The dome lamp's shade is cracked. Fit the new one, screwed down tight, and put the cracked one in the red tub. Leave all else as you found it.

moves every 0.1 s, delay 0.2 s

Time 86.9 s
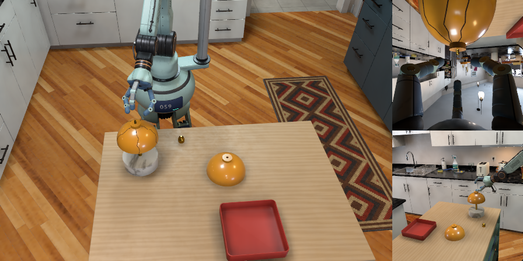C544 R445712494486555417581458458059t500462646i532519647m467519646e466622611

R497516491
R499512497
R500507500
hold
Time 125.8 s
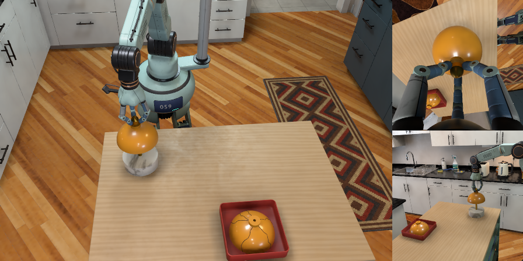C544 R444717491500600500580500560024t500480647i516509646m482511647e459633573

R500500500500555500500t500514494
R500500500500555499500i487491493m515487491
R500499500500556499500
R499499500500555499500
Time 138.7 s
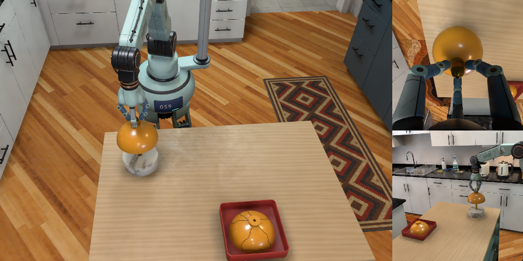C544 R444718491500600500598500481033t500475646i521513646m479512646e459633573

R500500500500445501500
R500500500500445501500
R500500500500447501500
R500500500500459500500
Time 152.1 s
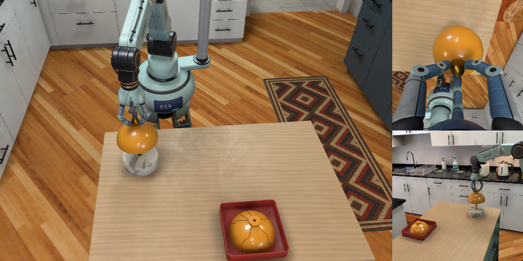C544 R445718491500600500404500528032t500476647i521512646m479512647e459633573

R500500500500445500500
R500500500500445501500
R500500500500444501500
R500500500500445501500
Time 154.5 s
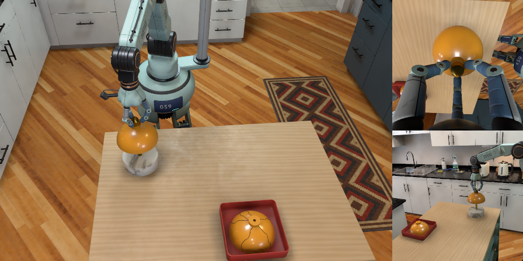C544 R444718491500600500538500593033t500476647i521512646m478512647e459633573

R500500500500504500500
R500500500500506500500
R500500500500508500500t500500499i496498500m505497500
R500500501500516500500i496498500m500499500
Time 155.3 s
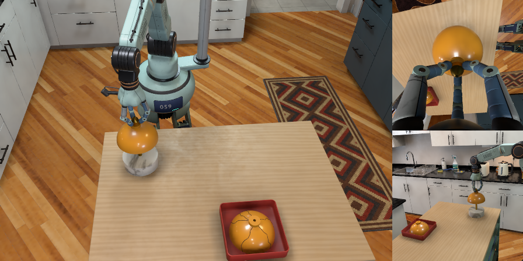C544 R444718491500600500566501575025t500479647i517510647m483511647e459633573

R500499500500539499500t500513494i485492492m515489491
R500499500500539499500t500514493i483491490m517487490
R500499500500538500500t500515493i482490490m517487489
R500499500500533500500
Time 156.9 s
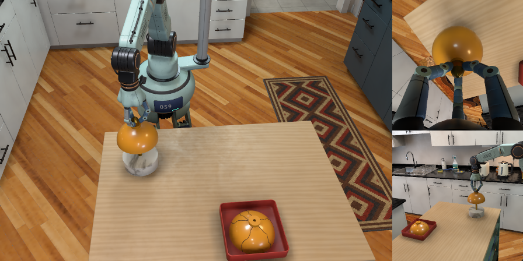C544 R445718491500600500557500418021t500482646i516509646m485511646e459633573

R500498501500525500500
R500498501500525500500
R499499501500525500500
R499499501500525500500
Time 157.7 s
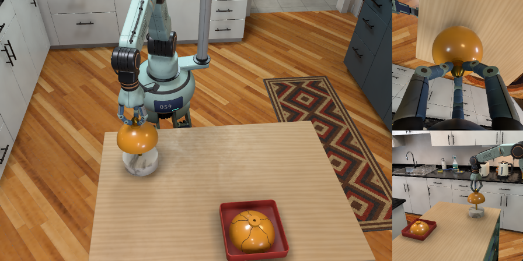C544 R445718490500600501484501401021t500482646i516510646m485511646e459634573

R500498501500525500500
R500498501500525500500
R499498501500525500500
R499498501500525500500
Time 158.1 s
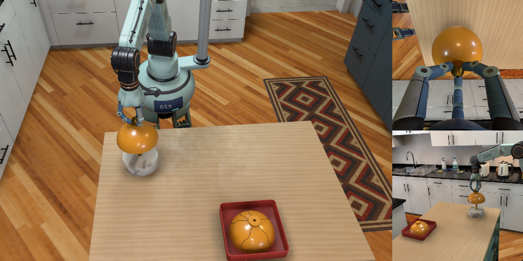C544 R445718490500600500449500414021t500482646i516510646m485510646e459633573

R499498501500525500500
R500498501500524500500
R500498501500524500500
R500498501500525499500
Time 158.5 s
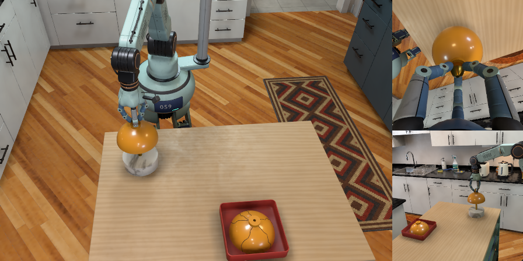C544 R445718490500600500421500439021t500482646i516510646m485510646e459634573

R500498501499525499500
R500498501499525500500
R500498501500525500500
R500498501500525500500
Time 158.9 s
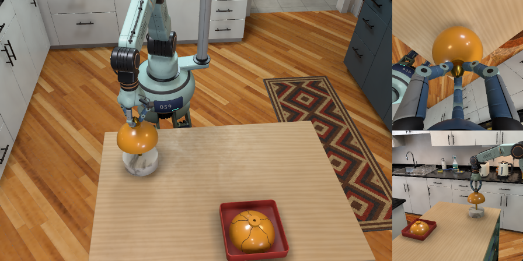C544 R444719490501600500404500472021t500482646i516510646m485510646e459633573

R500498501500525500500i482490489
R500498501500525500500
R500498501500525499500
R500498501500525499500m515485489
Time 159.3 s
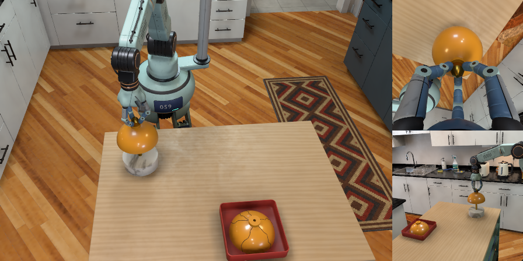C544 R444719490500600500400500510021t500482646i516510646m485510646e459633573

R500498501500525500500
R500498501500525500500
R500498500500525500500m514484490
R500498500500525500500
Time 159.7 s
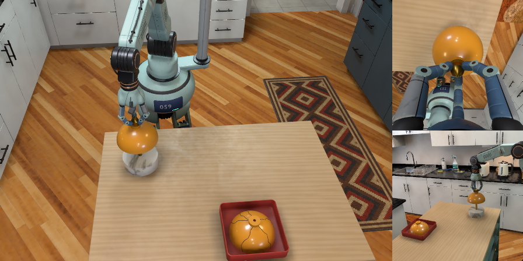C544 R444719491500600500411500546021t500481646i517508646m486511646e459633573

R500498500500524500500i480494489m512482490
R500500500500495500500
Ri478496489m510480490
hold
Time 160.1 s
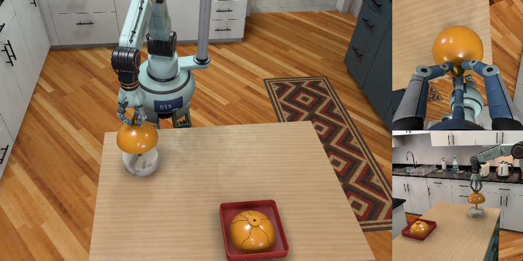C544 R445719491500600500429500571021t500481646i518506646m487512645e459633573

hold
hold
R500500500500504500500
R500500500500508500500
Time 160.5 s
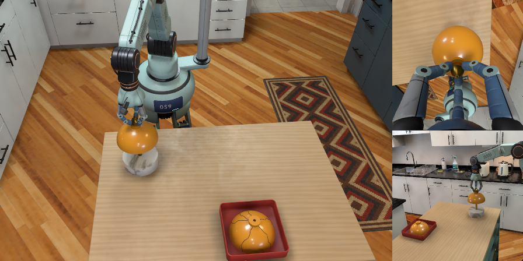C544 R444719491500600500421500561020t500481646i516508645m486511646e459633573

R500499500500510500500
R500500500500510500500m511480490
R500500500500510500500
R500500500500498500500i479497490m510479490
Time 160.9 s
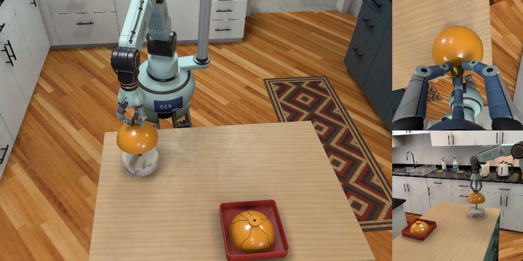C544 R444719491500600500429500570020t500481646i517507645m486511646e459633573

hold
hold
hold
hold
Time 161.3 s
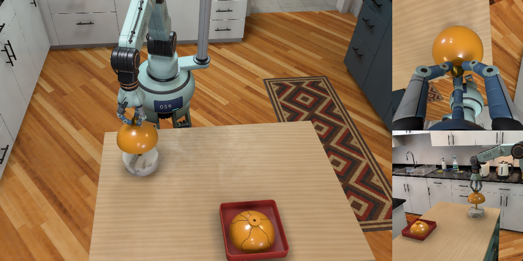C544 R444719491500600500427500568020t500481646i516508645m486511646e459633573

R500500500500502500500t500511495i484497493m511486493
R500500500500503500500t500504498i494499498m503495498
R500500500500503500500t500499500i501501500m499500500
R500498500t500497500i503502500m497501500
R500492500500500500500t500495500i504503500m495502500
R500485500500498500500t500483499i515510500m483507500
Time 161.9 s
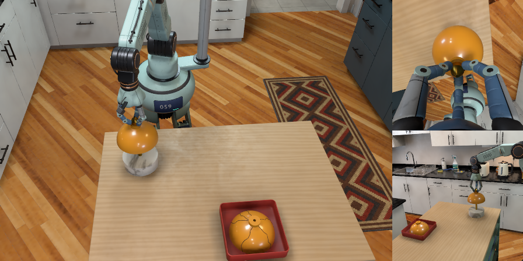C544 R444719491501600500429500570024t500479647i518508646m485512646e459633573

R500477501499498501500t500472499i524515500m473513500
R500472502496500501500t500478500i520513501m478510501
R501473504491501502500i512508500m487506500
R501478506487501503500
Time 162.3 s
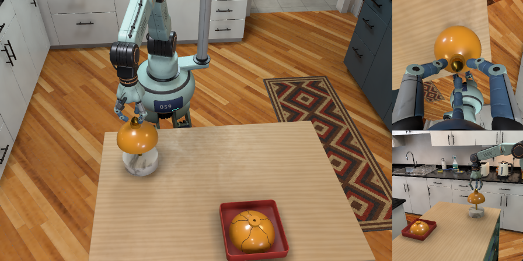C544 R444711491500600499428501569064t500458646i534519647m467520647e460632577

R501482508485500504500
R501483509484500504500
R501483511484500503500
R502484513484500503500
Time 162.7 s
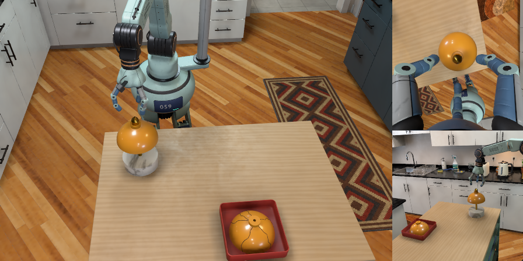C544 R445702493495598479428511568080t500452647i542524646m459524647e463626593

R502485514484501503500
R502487515484501503500
R502488516484500503500
R502488516484500503500
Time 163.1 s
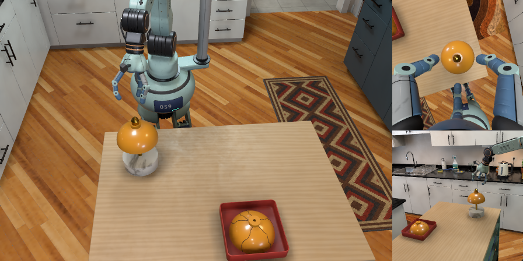C544 R445695498490589456428524565080t500452647i542524646m459524647e466622612

R502488516484500503500
R502488516484500503500
R502489515485500503500
R501491513487499502500
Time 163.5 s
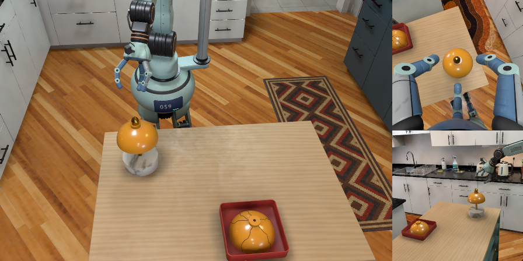C544 R446690504486575436426536557080t500452647i542524646m459524647e468623630

R501495507493499501500
R500498502
hold
hold
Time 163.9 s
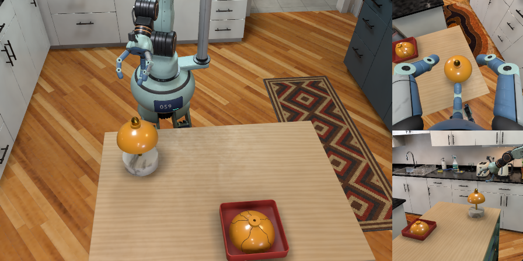C544 R447686508485564425425542551080t500452647i542524646m459524647e470625638

hold
hold
hold
hold
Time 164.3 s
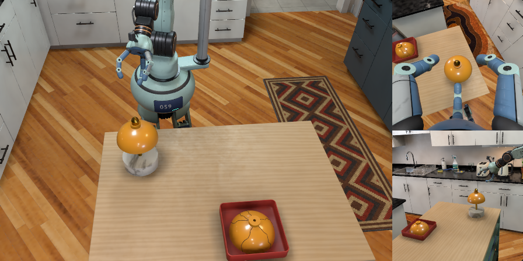C544 R446686508485564425425542551080t500452647i542524646m459524647e470625638

hold
hold
hold
hold
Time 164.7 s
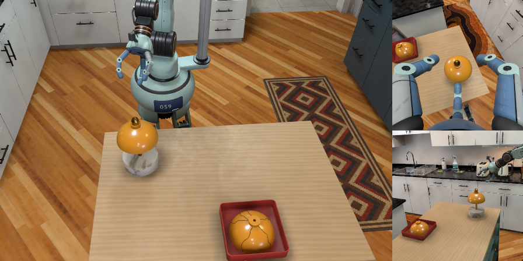C544 R446686508485565425425542551080t500452647i542524646m459524647e470625638

hold
hold
hold
hold
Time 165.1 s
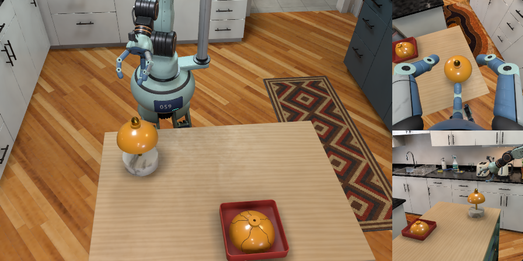C544 R446686508485565425425542551080t500452647i542524646m459524647e470625638

done
